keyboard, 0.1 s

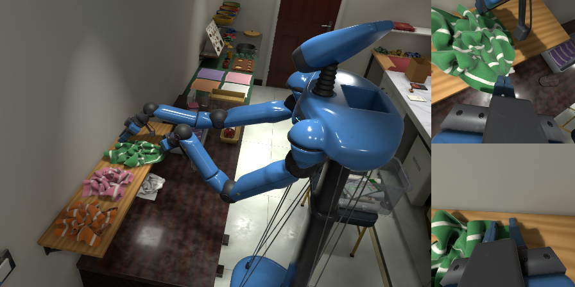R -392 928 1326, -66 75 -5, -6 1 100, 27. L -179 913 1229, -45 77 46, 72 0 70, 3. Base. Camera 1247, 4 57 82, 100 -7 0

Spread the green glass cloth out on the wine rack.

R> w2 L> x3
